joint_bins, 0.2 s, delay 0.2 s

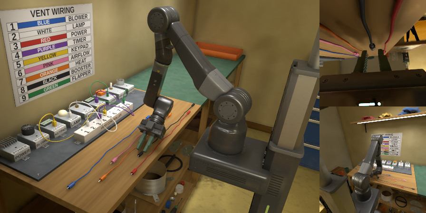R joints 8 58 109 77 57 16, 377 126 29, 5 82 -57, -100 6 0, 23. Torso joints 503. Base. Camera -54 988 695, 35 -83 -43, -90 -42 7

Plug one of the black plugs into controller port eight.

128 129 127 129 128 127 54 128 128 128 128
